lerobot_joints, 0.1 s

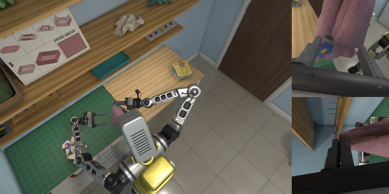R joints 166 55 -144 140 -163 19 -174, 412 -81 1252, 73 67 -14, 8 -29 -95, 4. L joints 65 17 -52 49 -50 99 -87, 487 22 1024, -49 -84 -23, -86 51 0, 68. Torso joints 421. Base. Camera -158 132 2303, 39 -32 -86, -66 -75 -3
{"right_j1.pos": 165.7, "right_j2.pos": 55.0, "right_j3.pos": -144.1, "right_j4.pos": 140.3, "right_j5.pos": -163.1, "right_j6.pos": 19.2, "right_j7.pos": -173.6, "right_grip.pos": 3, "left_j1.pos": 64.8, "left_j2.pos": 16.7, "left_j3.pos": -52.3, "left_j4.pos": 49.0, "left_j5.pos": -50.4, "left_j6.pos": 98.6, "left_j7.pos": -87.4, "left_grip.pos": 62, "t1.pos": 420.9, "forward.pos": 0.0, "left.pos": 0.0, "turn_left.pos": 0.0}

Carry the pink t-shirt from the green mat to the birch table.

{"right_j1.pos": 165.7, "right_j2.pos": 54.9, "right_j3.pos": -144.0, "right_j4.pos": 140.3, "right_j5.pos": -163.1, "right_j6.pos": 19.2, "right_j7.pos": -173.6, "right_grip.pos": 4, "left_j1.pos": 65.5, "left_j2.pos": 13.5, "left_j3.pos": -53.1, "left_j4.pos": 46.4, "left_j5.pos": -50.6, "left_j6.pos": 99.7, "left_j7.pos": -88.5, "left_grip.pos": 62, "t1.pos": 420.9, "forward.pos": 0.1, "left.pos": 0.0, "turn_left.pos": 0.0}
